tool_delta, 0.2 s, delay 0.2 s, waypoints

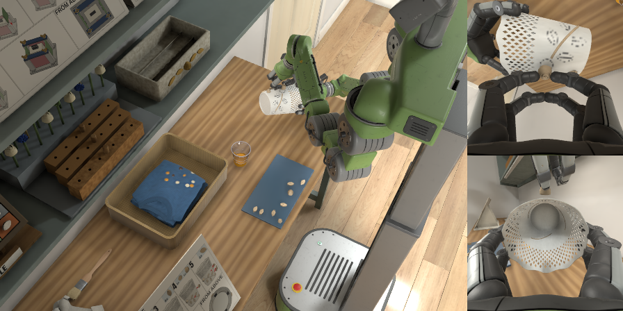R 273 1445 1433, -89 -14 -43, -43 -5 90, 112, tips 18 -65 147, 18 64 147, -18 64 147, -18 -62 147. L 219 1361 1428, -14 94 31, -90 2 -43, 14, tips 19 15 131, 18 -16 131, -18 -6 130, -18 6 129. Base. Camera 1606, 2 78 62, 100 -3 0

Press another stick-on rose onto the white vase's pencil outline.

R500500500500500500485t499529503i501460501m501459501r501538501 L502501505499500499486t500492495i500514492m500510494r500490494 B500500500
